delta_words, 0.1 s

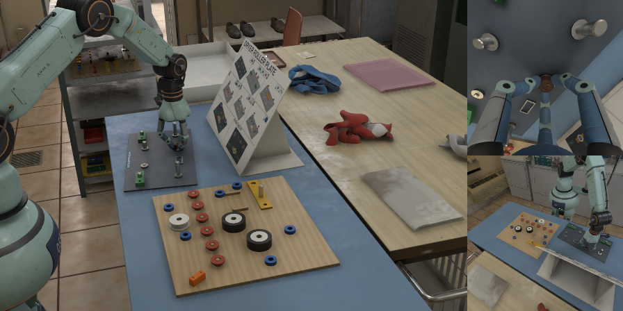R -204 799 1595, 0 100 1, 99 0 14, 18, tips 0 -16 146, 17 9 146, -14 8 146. Base. Camera 1685, -2 47 88, 100 4 0

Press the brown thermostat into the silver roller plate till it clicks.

R down 12 tipaway 0 close 15t501524486i468482477m529483478 B500500500
